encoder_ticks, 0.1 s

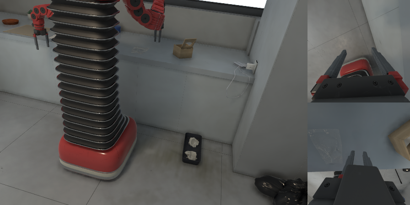R joints 57 24 -36 7 -19 -38 14, 630 -216 744, -6 -4 -100, -10 -99 4, 26. L joints 96 12 -29 20 -52 -39 -13, 291 617 650, 1 0 -100, 95 -31 1, 80. Torso joints 507. Camera -1217 -635 1290, 84 18 -52, 26 -96 9
2692,2325,1635,2125,1831,1613,2210,26,3137,2180,1717,2273,1454,1599,1897,80,507

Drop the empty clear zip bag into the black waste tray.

2634,2351,1646,2091,1943,1640,2281,26,3138,2181,1716,2273,1455,1599,1898,80,506
